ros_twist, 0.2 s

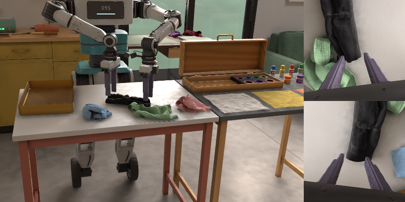R 458 -28 49, -1 0 -100, 82 -58 -1, 56. L 570 135 49, 0 1 -100, -81 58 1, 51. Base. Camera 2111 -300 618, -90 27 -35, 27 96 3

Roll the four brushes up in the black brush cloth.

right_twist: {linear: {x: 0.001, y: 0.001, z: -0.069}, angular: {x: 0.00, y: 0.00, z: 0.00}}
right_gripper: {position: 0.056}
left_twist: {linear: {x: 0.001, y: 0.000, z: -0.067}, angular: {x: 0.00, y: 0.00, z: 0.00}}
left_gripper: {position: 0.051}
cmd_vel: {linear: {x: 0.000, y: 0.000}, angular: {z: 0.00}}
